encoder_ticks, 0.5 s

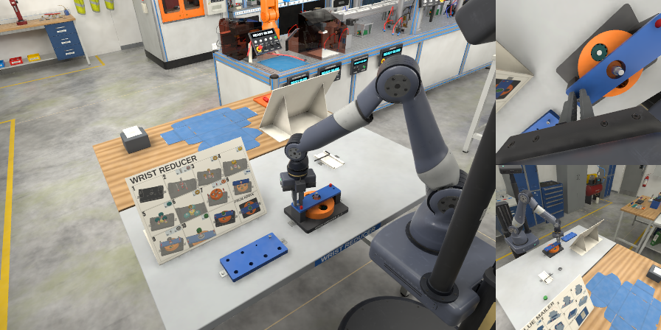R joints -39 35 93 0 53 62, 396 270 84, 0 -1 -100, -39 -92 1, 9. Torso joints 526. Base. Camera -298 797 834, 74 -37 -56, -49 -87 -8
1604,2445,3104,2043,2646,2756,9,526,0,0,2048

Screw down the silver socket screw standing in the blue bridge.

1604,2440,3113,2041,2640,3058,19,526,0,0,2048
